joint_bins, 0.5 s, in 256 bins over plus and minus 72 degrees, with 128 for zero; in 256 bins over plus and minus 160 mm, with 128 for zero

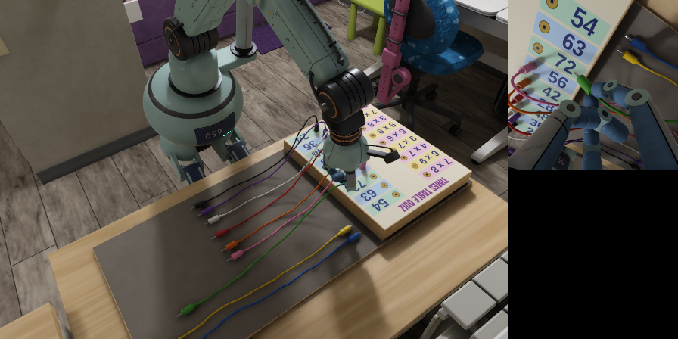R joints -3 28 83 10 58 87, 545 67 118, 0 15 -99, 0 -99 -15, 14, tips 0 28 102, 8 2 144, -8 2 144. Torso joints 120. Base. Camera 948 -387 780, -61 34 -72, 54 84 -7

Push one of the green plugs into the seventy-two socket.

93 141 110 64 157 189 0 128 128 128 128 128 128 128 128 128 128 128 128 128
